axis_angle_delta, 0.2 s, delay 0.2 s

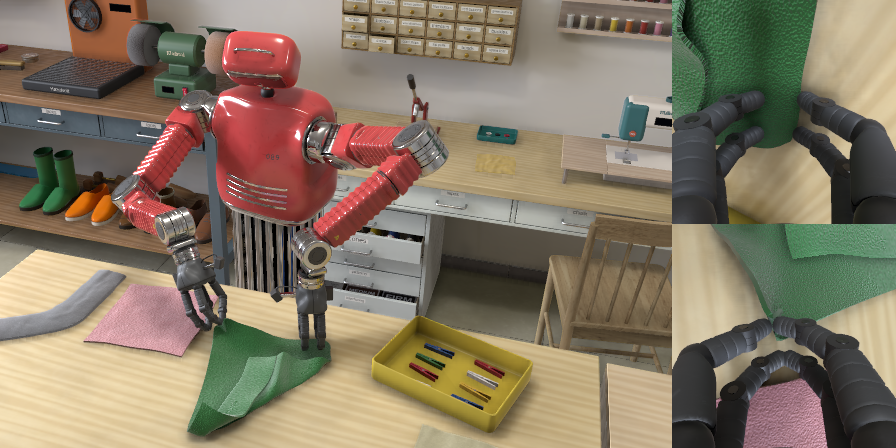R 573 202 56, 20 54 -82, 95 9 29, 0, tips 17 -18 145, 18 -1 144, -18 4 147, -18 -5 148. L 463 399 17, 4 2 -100, -79 -61 -4, 27, tips 19 18 147, 18 -25 147, -18 -27 147, -18 17 148. Camera 1613 1100 1074, -76 -43 -49, -50 87 2

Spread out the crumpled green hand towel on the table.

right position: 0.0 0.0 0.0; gripper: 0.0; thumb: 0.1 2.5 -1.3; index: 0.0 -3.3 -2.6; middle: 0.0 -4.0 -3.1; ring: 0.0 4.1 -3.2
left position: 0.0 0.1 -0.3; rotation: -0.42 0.90 -0.11 0.3; gripper: 0.0; thumb: 0.0 -3.1 -1.6; index: 0.0 4.2 -2.1; middle: 0.0 4.4 -2.1; ring: 0.0 -4.2 -2.5
